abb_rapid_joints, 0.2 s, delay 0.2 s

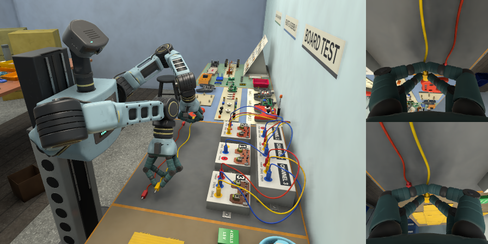R joints 131 41 -120 118 -73 96 -110, 400 -216 44, 2 -37 -93, 100 -5 4, 0, tips 19 -4 109, 19 8 109, -19 11 129, -19 -12 130. L joints 129 44 -118 117 -76 98 -115, 407 229 44, 3 37 -93, -100 1 -3, 0, tips 19 4 109, 19 -8 109, -19 -15 131, -19 8 128. Torso joints 483. Base. Camera 612 -814 539, -21 88 -43, 97 22 -1
T_ROB_R: MoveAbsJ [131.1,40.5,-119.7,117.8,-72.8,96.1,-110.4], vmax, fine, tool0;
T_ROB_R: g_MoveTo 0.0;
T_ROB_R: Set_thumb [18.6,-4.2,109.3];
T_ROB_R: Set_index [18.6,8.2,109.1];
T_ROB_R: Set_middle [-18.6,11.3,129.3];
T_ROB_R: Set_ring [-18.6,-12.1,129.8];
T_ROB_L: MoveAbsJ [129.3,43.6,-118.2,117.5,-75.9,97.7,-115.5], vmax, fine, tool0;
T_ROB_L: g_MoveTo 0.0;
T_ROB_L: Set_thumb [18.6,4.3,109.3];
T_ROB_L: Set_index [18.6,-8.0,109.2];
T_ROB_L: Set_middle [-18.6,-15.1,130.6];
T_ROB_L: Set_ring [-18.6,7.8,128.2];
Set_torso [483.1];
Set_base [0.0,0.0,0.0];

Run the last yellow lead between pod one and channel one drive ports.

T_ROB_R: MoveAbsJ [136.3,39.8,-113.6,110.2,-67.8,93.1,-102.6], vmax, fine, tool0;
T_ROB_R: Set_thumb [18.6,-3.1,107.6];
T_ROB_R: Set_index [18.6,5.2,107.3];
T_ROB_R: Set_middle [-18.6,2.2,125.5];
T_ROB_R: Set_ring [-18.6,-1.5,125.0];
T_ROB_L: MoveAbsJ [133.3,45.2,-113.6,105.1,-71.4,94.9,-116.4], vmax, fine, tool0;
T_ROB_L: g_MoveTo 0.1;
T_ROB_L: Set_thumb [18.6,3.2,107.9];
T_ROB_L: Set_index [18.6,-5.5,107.7];
T_ROB_L: Set_middle [-18.6,-1.4,125.0];
T_ROB_L: Set_ring [-18.6,-5.8,121.4];
Set_base [0.1,-0.1,0.0];
